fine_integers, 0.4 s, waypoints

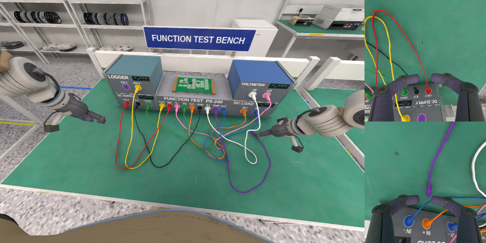R 453 -321 885, 42 17 -89, -38 92 0, 20, tips 0 -19 130, 0 18 131. L 370 368 986, 29 -3 -96, 10 99 0, 19, tips 0 18 130, 0 -18 131. Base. Camera 99 8 1349, 64 6 -77, 10 -99 0
45271,-32081,88549,-5187,26211,1249,1985,0,-1851,12989,0,1794,13079,36979,36780,98625,1442,28376,-197,1921,0,1806,13017,0,-1775,13068,0,0,0

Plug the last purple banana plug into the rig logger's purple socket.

46481,-30450,84869,-5536,26079,1333,1998,0,-1894,12982,0,1783,13087,36964,36797,98627,1442,28376,-199,1943,0,1805,13048,0,-1716,13094,-4,1,3
